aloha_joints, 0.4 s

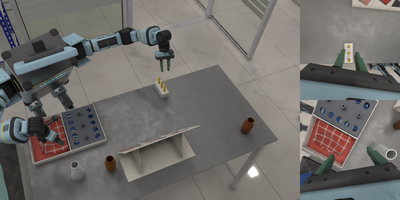R joints 131 43 -75 90 111 -103 -57, 521 -210 1044, -9 25 -96, 94 35 0, 100. L joints 135 69 -75 64 97 -96 -33, 560 570 1068, 38 -21 -90, -51 -86 -1, 30. Torso joints 346. Base. Camera 1384 -398 2361, -43 44 -79, 68 73 4
[2.358, 1.212, -1.311, 1.120, 1.688, -1.672, -0.572, 0.27, 2.282, 0.753, -1.307, 1.574, 1.944, -1.803, -0.997, 0.91, 0.346, 0.000, 0.000, 0.000]

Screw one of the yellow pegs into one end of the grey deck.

[2.186, 1.291, -1.315, 1.248, 1.724, -1.502, -0.560, 0.27, 2.282, 0.752, -1.307, 1.573, 1.944, -1.803, -0.997, 0.91, 0.346, 0.000, 0.000, 0.000]
